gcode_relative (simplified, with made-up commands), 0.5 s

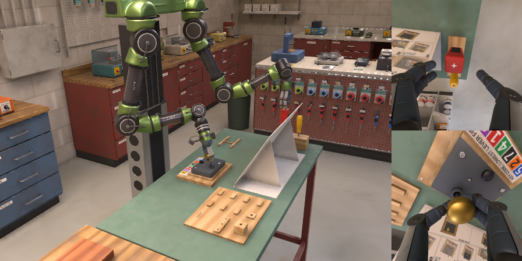R 319 -78 962, 14 13 -98, -66 75 0, 11, tips 0 -12 141, 12 15 144, -12 16 143. L 527 460 1113, 3 1 -100, 1 100 1, 76, tips 0 47 145, 12 -46 146, -12 -46 146. Base. Camera 1054 -1485 1760, -46 80 -38, 87 49 -3

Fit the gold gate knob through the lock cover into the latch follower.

T1 G91 G1 X0.4 Y-0.2 Z-0.7 A0.0 B0.0 C0.0 S0.0
T1 M100 (thumb) 0.0 2.6 0.1
T1 M100 (index) 0.0 -5.3 -1.1
T1 M100 (middle) 0.0 -3.2 -0.6
T2 G91 G1 X0.0 Y-0.1 Z0.0 A0.0 B0.0 C0.0 S76.2
